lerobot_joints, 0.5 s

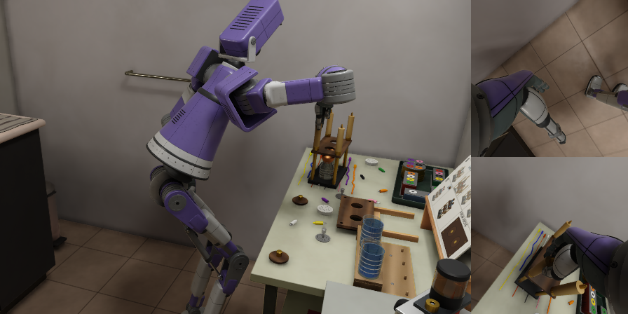R joints 150 60 -117 132 88 -46 24, 420 -107 1014, 0 0 -100, 64 77 -1, 17, tips 14 30 124, 24 63 125, 7 62 125, -10 43 55. L joints -5 24 13 63 44 -59 20, 17 365 485, -53 -61 -59, -30 -52 80, 96, tips 15 12 123, 21 -106 124, 4 -106 125, -13 -107 122. Torso joints 406. Base. Camera -553 -1482 1512, 38 85 -37, 92 -39 5
{"right_j1.pos": 149.9, "right_j2.pos": 59.5, "right_j3.pos": -117.4, "right_j4.pos": 132.0, "right_j5.pos": 87.6, "right_j6.pos": -45.8, "right_j7.pos": 24.4, "right_grip.pos": 18, "right_thumb_x.pos": 14.1, "right_thumb_y.pos": 30.4, "right_thumb_z.pos": 124.4, "right_index_x.pos": 24.1, "right_index_y.pos": 62.8, "right_index_z.pos": 124.7, "right_middle_x.pos": 6.7, "right_middle_y.pos": 62.3, "right_middle_z.pos": 125.1, "right_ring_x.pos": -9.9, "right_ring_y.pos": 42.9, "right_ring_z.pos": 55.4, "left_j1.pos": -4.6, "left_j2.pos": 23.9, "left_j3.pos": 12.9, "left_j4.pos": 63.2, "left_j5.pos": 43.8, "left_j6.pos": -58.7, "left_j7.pos": 19.7, "left_grip.pos": 100, "left_thumb_x.pos": 15.0, "left_thumb_y.pos": 12.0, "left_thumb_z.pos": 123.1, "left_index_x.pos": 21.1, "left_index_y.pos": -105.7, "left_index_z.pos": 124.2, "left_middle_x.pos": 4.0, "left_middle_y.pos": -106.2, "left_middle_z.pos": 125.3, "left_ring_x.pos": -12.5, "left_ring_y.pos": -106.9, "left_ring_z.pos": 121.5, "t1.pos": 406.4, "forward.pos": 0.0, "left.pos": 0.0, "turn_left.pos": 0.0}

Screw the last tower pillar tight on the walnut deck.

{"right_j1.pos": 141.9, "right_j2.pos": 45.4, "right_j3.pos": -105.7, "right_j4.pos": 139.3, "right_j5.pos": 65.5, "right_j6.pos": -84.2, "right_j7.pos": 101.3, "right_grip.pos": 2, "right_thumb_x.pos": 16.5, "right_thumb_y.pos": 48.4, "right_thumb_z.pos": 118.6, "right_index_x.pos": 22.4, "right_index_y.pos": 56.2, "right_index_z.pos": 122.9, "right_middle_x.pos": 6.1, "right_middle_y.pos": 55.0, "right_middle_z.pos": 121.9, "right_ring_x.pos": -9.9, "right_ring_y.pos": 42.7, "right_ring_z.pos": 55.6, "left_j1.pos": -4.3, "left_j2.pos": 23.9, "left_j3.pos": 12.8, "left_j4.pos": 62.7, "left_j5.pos": 43.8, "left_j6.pos": -58.6, "left_j7.pos": 19.5, "left_grip.pos": 100, "left_thumb_x.pos": 15.0, "left_thumb_y.pos": 12.0, "left_thumb_z.pos": 123.1, "left_index_x.pos": 21.1, "left_index_y.pos": -105.7, "left_index_z.pos": 124.2, "left_middle_x.pos": 4.0, "left_middle_y.pos": -106.2, "left_middle_z.pos": 125.3, "left_ring_x.pos": -12.5, "left_ring_y.pos": -106.9, "left_ring_z.pos": 121.5, "t1.pos": 407.7, "forward.pos": 0.0, "left.pos": 0.0, "turn_left.pos": 0.0}
